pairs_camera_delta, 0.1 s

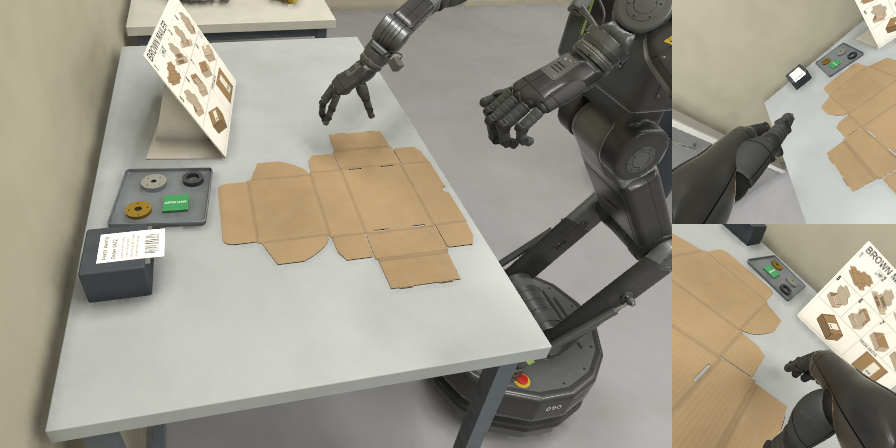R 31 -268 1340, 1 75 66, -98 15 -16, 96, tips 15 -12 123, 21 106 124, 4 106 125, -13 107 122, -28 104 102. L 282 -128 809, -4 76 65, 98 -11 19, 0, tips 64 -96 80, 23 -80 105, 5 -84 111, -13 -79 106, -32 -69 91. Base. Camera 1551, 4 -76 -65

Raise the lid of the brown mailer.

R: position x=+1 y=+2 z=+3 rotation rx=-0.1 ry=-0.1 rz=+0.0 thumb thumb_x=+0 thumb_y=+0 thumb_z=+0 index index_x=+0 index_y=+0 index_z=+0 ring ring_x=+0 ring_y=+0 ring_z=+0 | L: position x=+0 y=+0 z=+0 rotation rx=+0.1 ry=+0.0 rz=+0.0 thumb thumb_x=+0 thumb_y=+0 thumb_z=+0 index index_x=+0 index_y=+0 index_z=+0 middle middle_x=+0 middle_y=+0 middle_z=+0 ring ring_x=+0 ring_y=+0 ring_z=+0 little little_x=+0 little_y=+0 little_z=+0 | base forward=+0 left=+0 turn_left=+0.0
